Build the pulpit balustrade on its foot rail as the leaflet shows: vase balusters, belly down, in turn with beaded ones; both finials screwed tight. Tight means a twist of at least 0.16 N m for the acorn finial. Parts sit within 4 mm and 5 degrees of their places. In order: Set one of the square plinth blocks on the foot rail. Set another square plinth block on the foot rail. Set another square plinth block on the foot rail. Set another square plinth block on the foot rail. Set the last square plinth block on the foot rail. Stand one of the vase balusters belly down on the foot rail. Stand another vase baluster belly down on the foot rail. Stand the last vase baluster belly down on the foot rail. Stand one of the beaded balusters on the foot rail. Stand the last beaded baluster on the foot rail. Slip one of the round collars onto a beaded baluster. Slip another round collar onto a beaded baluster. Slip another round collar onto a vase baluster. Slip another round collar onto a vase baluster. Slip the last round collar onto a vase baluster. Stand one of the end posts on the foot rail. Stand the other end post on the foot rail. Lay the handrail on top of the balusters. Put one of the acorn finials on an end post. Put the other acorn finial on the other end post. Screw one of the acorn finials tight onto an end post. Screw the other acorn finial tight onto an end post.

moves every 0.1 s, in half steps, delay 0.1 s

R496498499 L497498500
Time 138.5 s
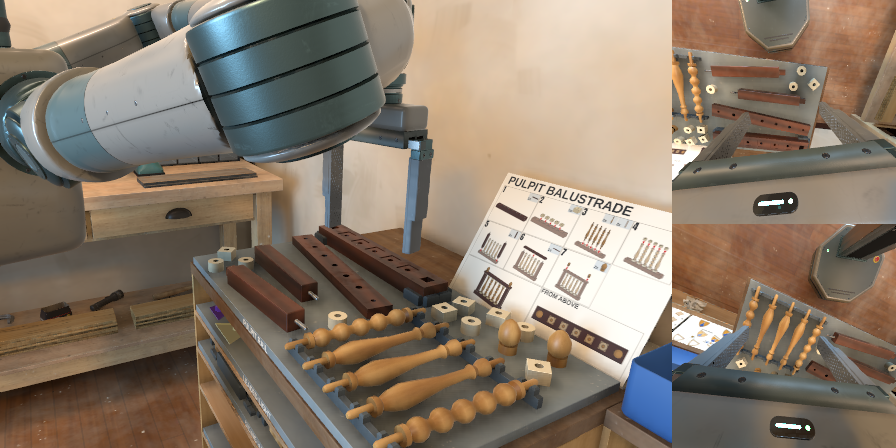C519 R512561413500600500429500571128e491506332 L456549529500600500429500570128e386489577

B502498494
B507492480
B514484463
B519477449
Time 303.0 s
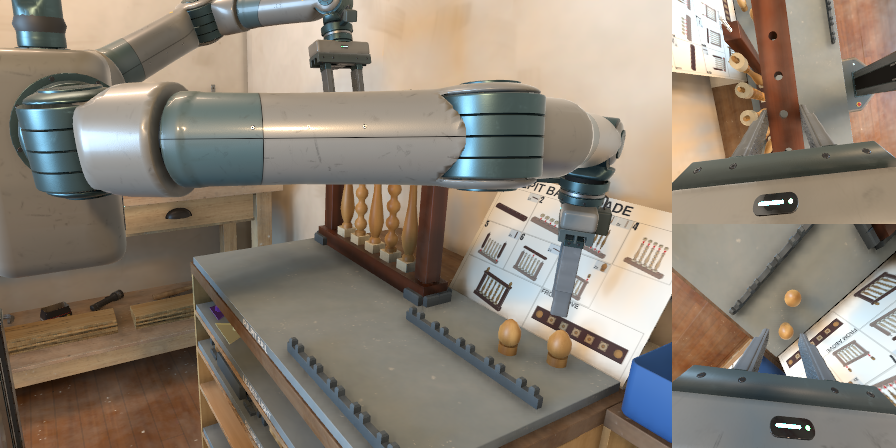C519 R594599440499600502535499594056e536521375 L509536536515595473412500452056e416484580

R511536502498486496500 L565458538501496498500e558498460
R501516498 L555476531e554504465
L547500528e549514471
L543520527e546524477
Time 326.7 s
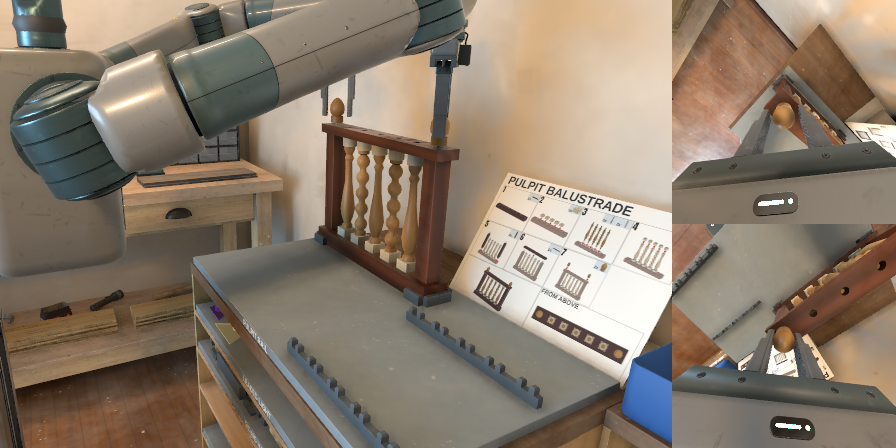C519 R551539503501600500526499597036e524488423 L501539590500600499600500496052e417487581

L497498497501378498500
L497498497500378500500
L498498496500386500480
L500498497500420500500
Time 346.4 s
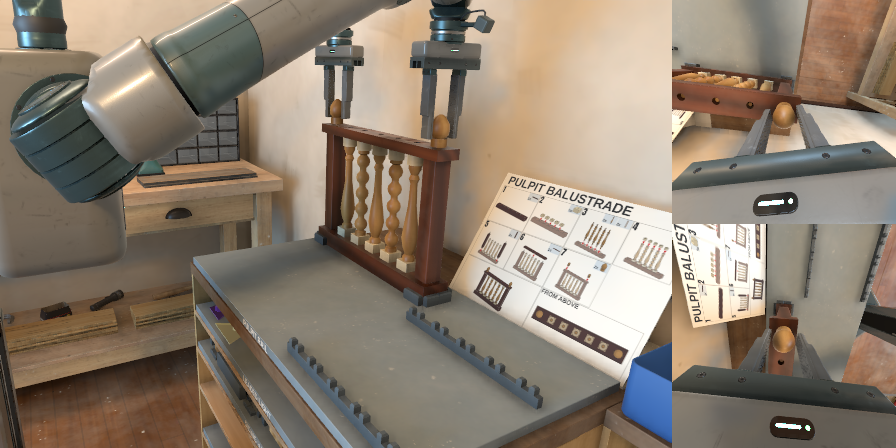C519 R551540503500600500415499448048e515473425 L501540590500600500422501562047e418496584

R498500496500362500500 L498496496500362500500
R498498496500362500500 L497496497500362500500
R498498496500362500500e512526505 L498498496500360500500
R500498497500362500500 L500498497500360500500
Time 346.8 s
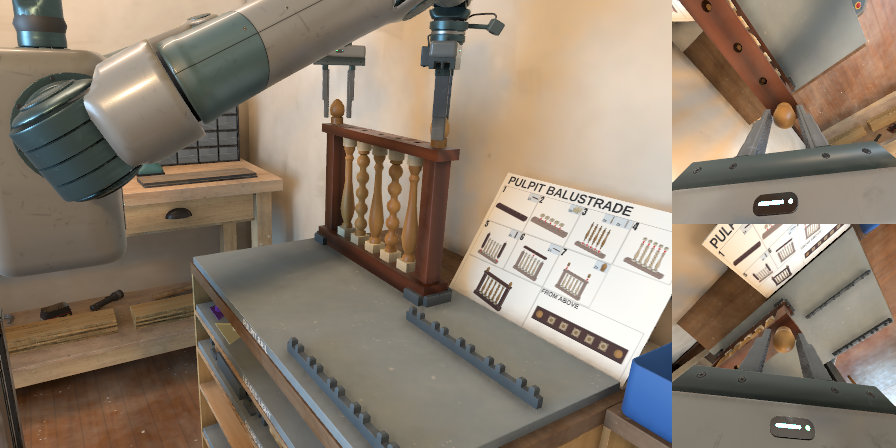C519 R551540503500600499481499402048e518477424 L501540590500600500401500484047e418493584

R498498496500362500500 L500498497501362498500
R498500496500360500500 L497498497501362498500
R497498497502360501500 L497498497501362498500e504488493
R497498497502362501500 L497496497498360499500
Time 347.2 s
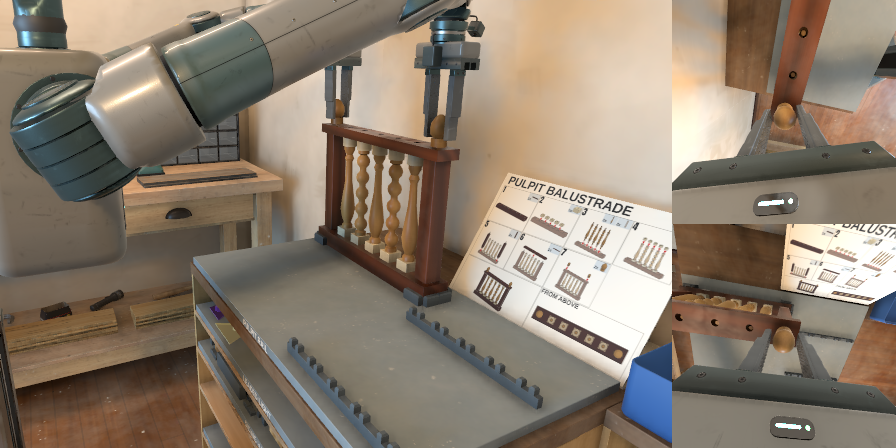C519 R551540503500600499560499420048e520481423 L501540590500600501445501416047e418492583

R498500496500362500500 L498496496498362499500
R498498496500362500500 L498496496500362500500
R498498499500362500500e505520507 L498498496500362500500
R500498497500362500500 L498498496500360500500
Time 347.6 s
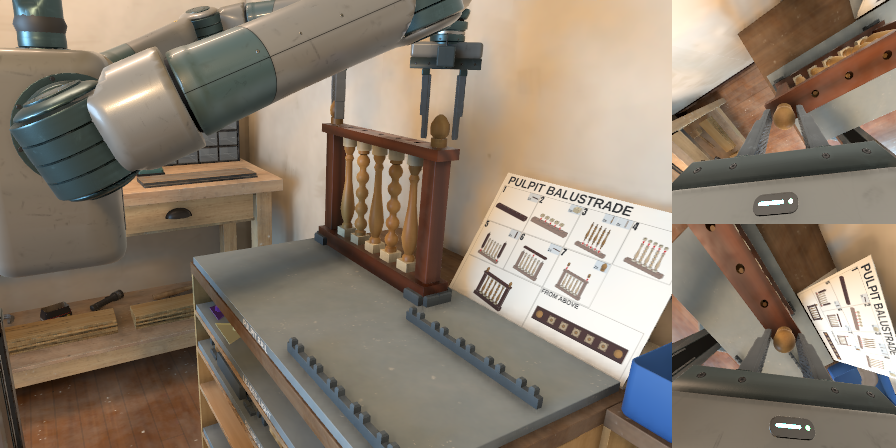C519 R551540503500600500598500480048e522485423 L501540590500600500515500401047e417489582

R498498496500362500500 L497498497500360500500e509486489
R498498496500362500500 L497498497500362500500
R497500497500362500500 L498496496500362500500
R498500496500362500500 L498498496500362500500
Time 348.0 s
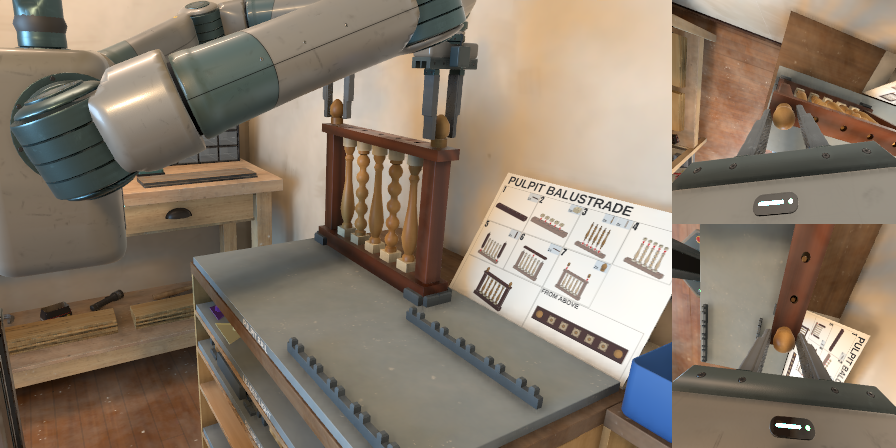C519 R551540503500600500574500567048e523487423 L501540590499600500589500454047e417487581

R497498497500360500500 L500498497500362500500
R498498496500360500500 L498498499502362501500e509484487
R497498497500362500500 L497496497502362501500
R498498496500362500500 L498496496500360500500
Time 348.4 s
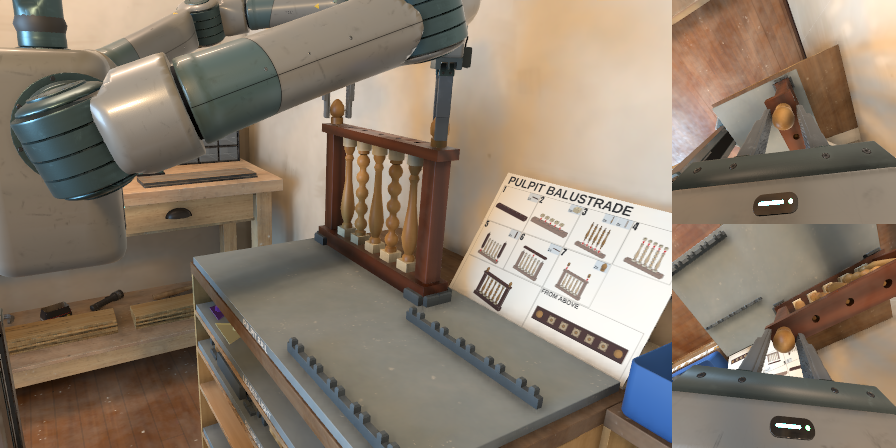C519 R551540503500600500500500600048e525490423 L501540590499600499594501534047e417484580

R497500497500362500500e500512513 L498496496500360500500
R498500496500366500500 L498498496500366500500
R497498497500402500500 L498498496500404500500
L498498496500448500500
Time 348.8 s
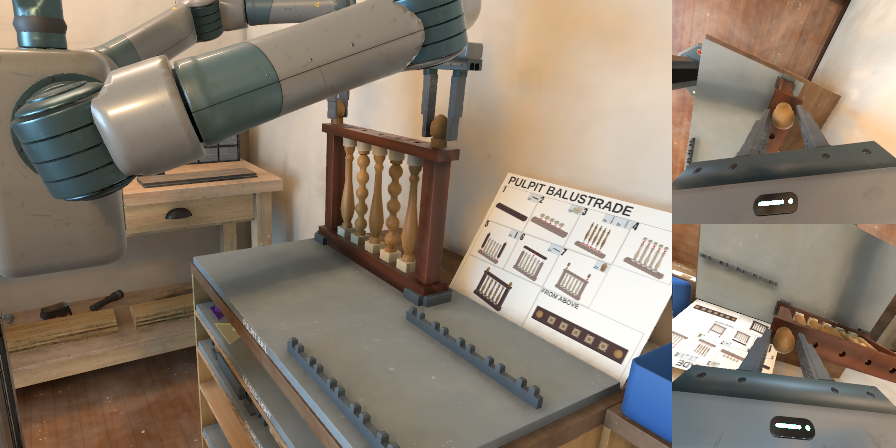C519 R551540503500600500428500569048e525492423 L501540590500600499539501592047e417481578

hold
R498498499500496500485 L497498497500496500486
hold
hold
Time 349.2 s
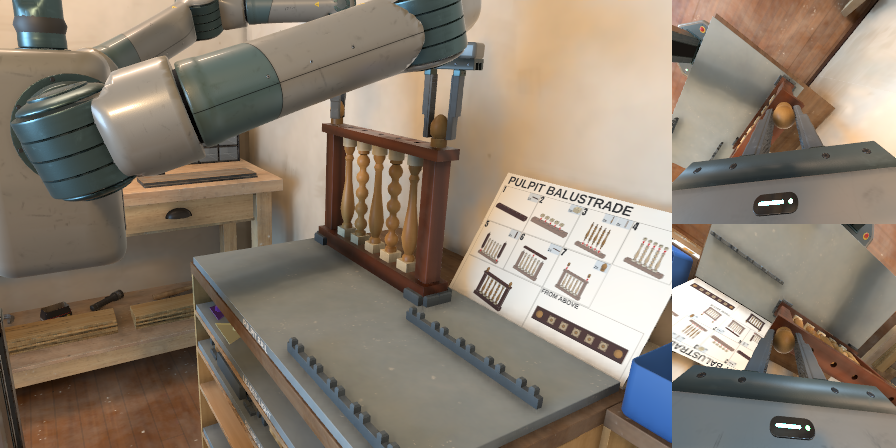C519 R551540503500600500419500558037e525493424 L501540590500600499526501597037e416480578

hold
R498498496500506500495 L498498499500506500495
R498498496500542500500 L498498499500542500500
R498500496500588500500 L500498497500586500500e511512499
R498500496500622500500 L497498497501620498500
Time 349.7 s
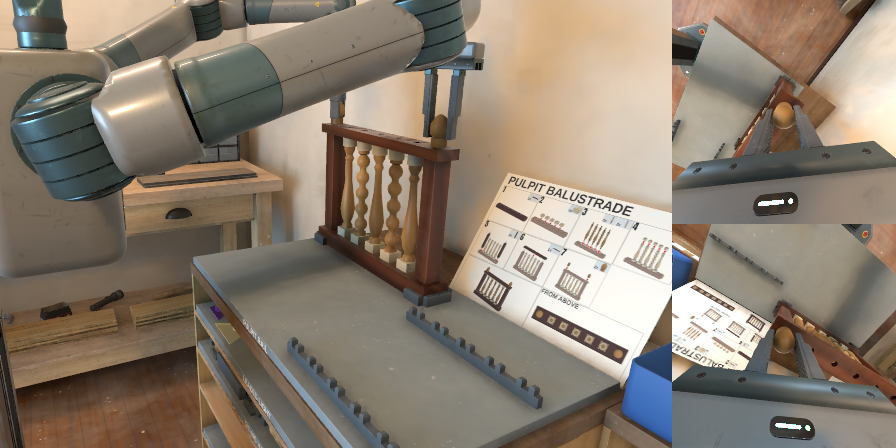C519 R551540503500600500423500563037e525493424 L501540590500600499532501595036e417481578

R498500496500634500500 L497498497501634498500
R498500496500638500500 L498498499501638498500
R498500499498638499500 L500498497500640500500
R500500497500638500500 L500498497500640500500
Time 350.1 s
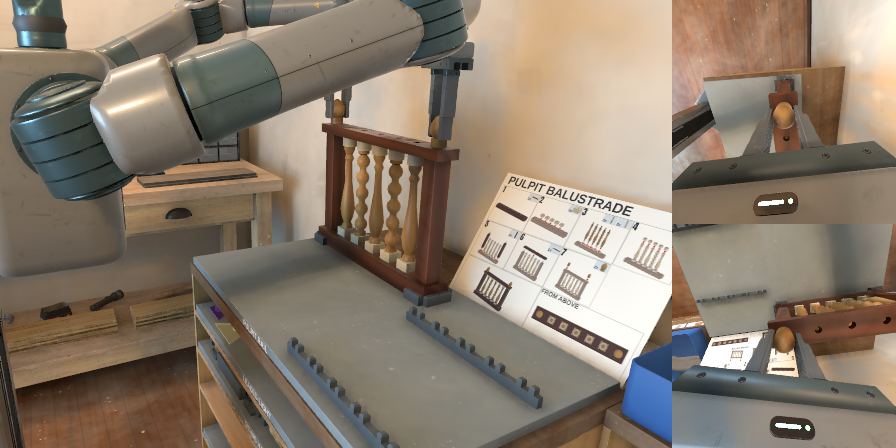C519 R551540503500600501487499599037e525491423 L501540590499600499588501547036e417483580

R498500496500638500500e492484509 L500498497501638498500
R498500496500638500500 L500498497501638498500
R498500496500640500500 L498498499501638498500
R498500496500640500500 L500498497500640500500e507516501
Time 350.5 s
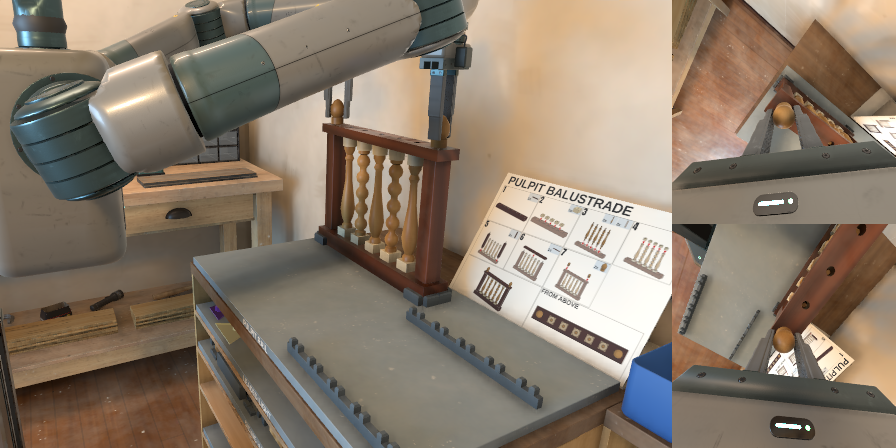C519 R551540503500600500564500577037e524488423 L501540590499600500594501466036e417486581

R498500496500640500500 L498498496500640500500
R498500496500638500500 L498498496500638500500
R497500497500638500500 L498498496500638500500
R498500496500638500500e489486509 L500498497500638500500
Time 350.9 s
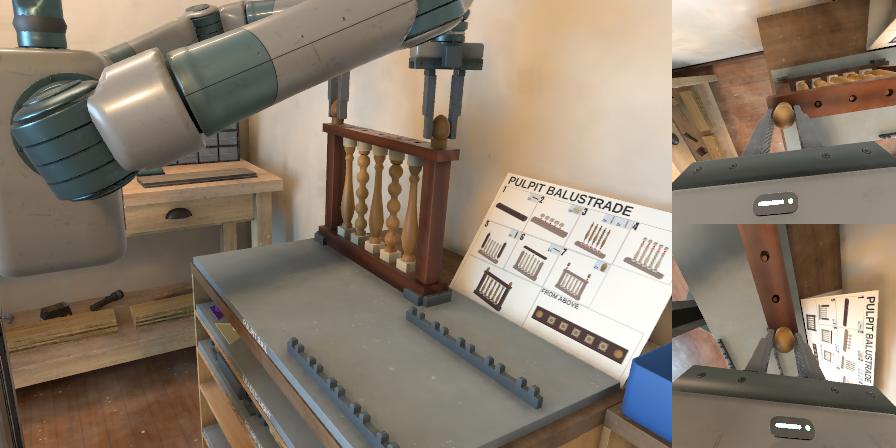C519 R551540503501600500600499503037e522485423 L501540590500600501538501408036e417489582

R498500496502638501500 L500498497500640500500
R498500496502640501500 L500498497500640500500
R498500496500640500500 L498498496500638500500e508510499
R497500497500640500500 L498498496500638500500
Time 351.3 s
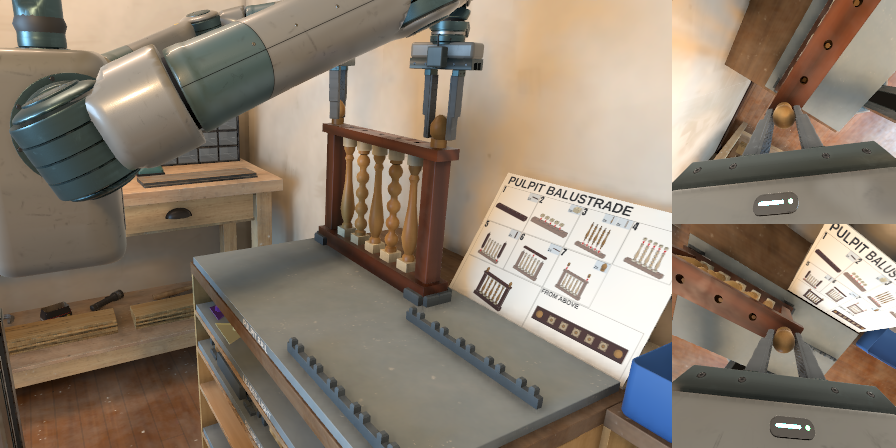C519 R551540503500600500570500429037e521482423 L501540590500600500457500410036e418492583

R497500497500638500500 L498498496500638500500
R497500497500638500500e485482514 L500498497500640500500
R498500499500638500500 L500498497500640500500
R500500497500638500500 L498498496500640500500
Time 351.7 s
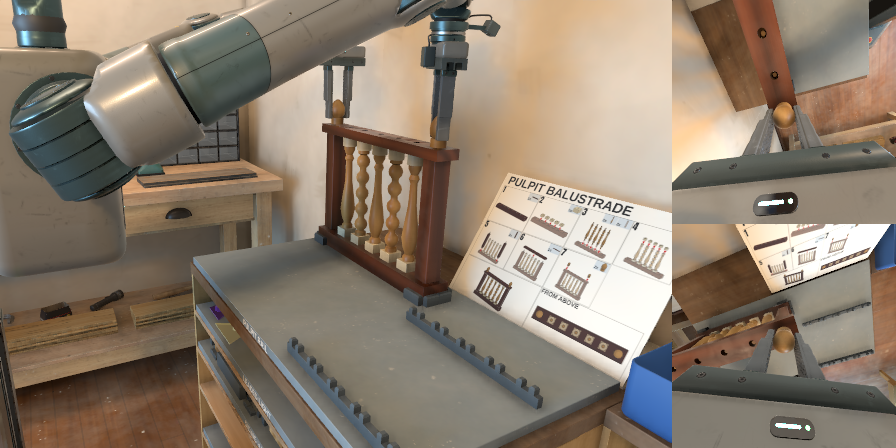C519 R551540503500600500494500400037e519478423 L501540590500600500404500470036e418493584

R498500496500638500500 L498498496501638498500
R498500496500640500500 L498498496501638498500
R498500496500640500500 L498498496500638500500e511508496
R498500496500638500500 L500498497500638500500
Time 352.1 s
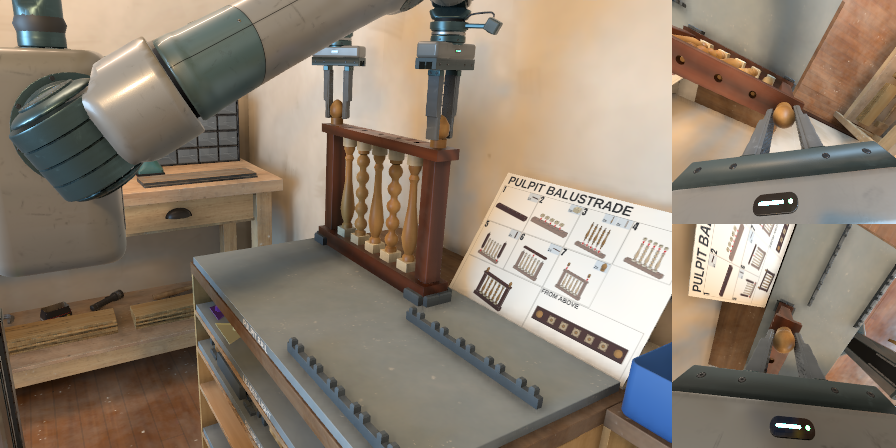C519 R551540503500600500422500437037e516474424 L501541590501600500414501551036e418496584

R498500496500634500500 L498498496500634500500
R498500496500596500500 L498498496500598500500
R498500496500552500500
L500498497500518500500
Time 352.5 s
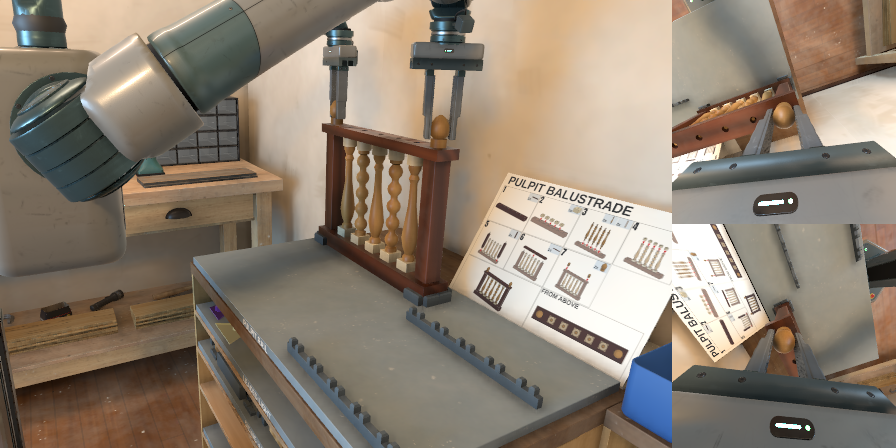C519 R551540503500600500400500509037e513470425 L501541590500600499474501596036e419497584

hold
hold
R498500499500500500510 L497498497501500498511
hold
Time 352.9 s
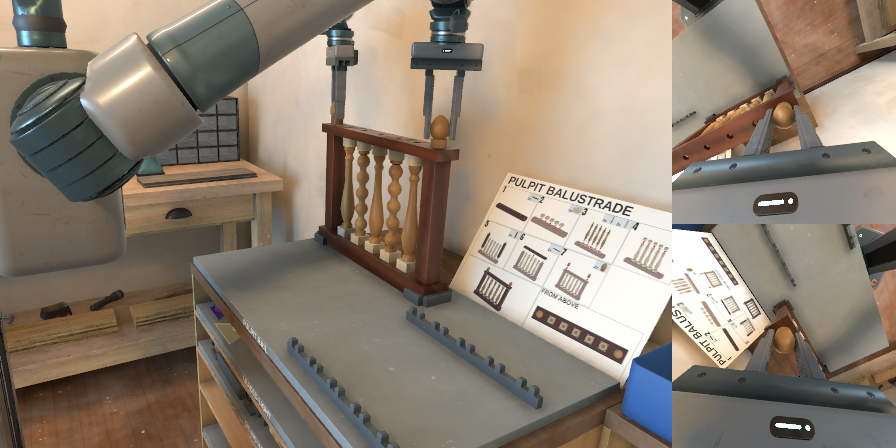C519 R551540503500600500401500517037e513470425 L501541590500600499481501598036e419497584

hold
R498496496
hold
hold
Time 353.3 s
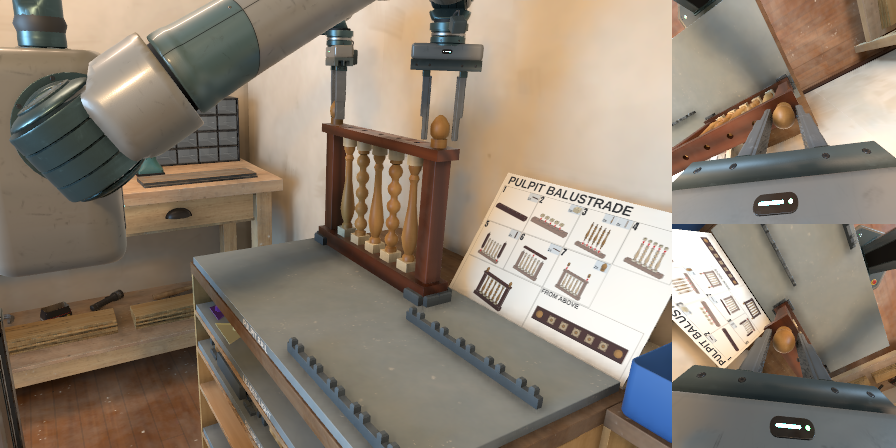C519 R551540503500600500401500517047e513470426 L501541590500600499481501598047e419497584

R498498496500494500500 L498498496500496500500
R498498496500460500500e504512511 L500498497500458500500
R498498496500418500500 L500498497500414500500
R500498497500388500500 L500496497500380500500
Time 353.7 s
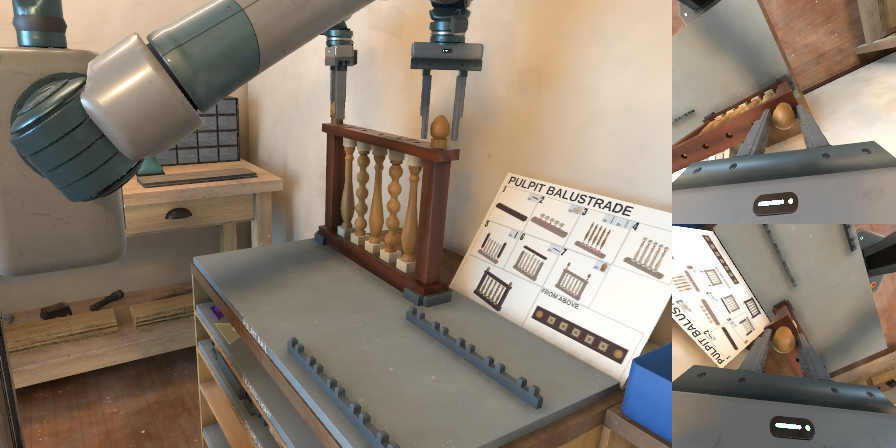C519 R551540503500600500401500511047e513470426 L501541590500600499475501597047e419497584

R500498497500374500500 L500496494500366500500e507488492
R498500496500372500500 L500498494500362500500
R498498496500370500500 L498498496500362500500
R498500496500370500500 L497498497500362500500
